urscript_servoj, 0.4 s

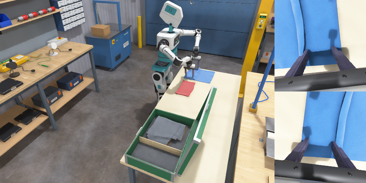R joints 76 37 -103 118 -114 66 -5, 364 -81 24, 7 18 -98, 100 0 7, 75. L joints 83 43 -111 118 -110 60 -9, 373 119 24, 7 -17 -98, -100 0 -7, 75. Torso joints 398. Base. Camera 842 -2290 1319, -40 72 -57, 89 46 -4
servoj([1.3187, 0.6504, -1.7963, 2.0552, -1.9863, 1.1564, -0.0850]) # right
rq_move(106) # right
servoj([1.4444, 0.7426, -1.9359, 2.0669, -1.9223, 1.0430, -0.1658]) # left
rq_move(106) # left
set_torso([0.398])
set_base([0.000, 0.000, 0.0000])

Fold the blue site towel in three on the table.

servoj([1.3197, 0.6453, -1.7923, 2.0325, -1.9773, 1.1514, -0.1042]) # right
rq_move(88) # right
servoj([1.4449, 0.7364, -1.9321, 2.0477, -1.9162, 1.0407, -0.1795]) # left
rq_move(88) # left
set_base([0.000, 0.000, 0.0003])
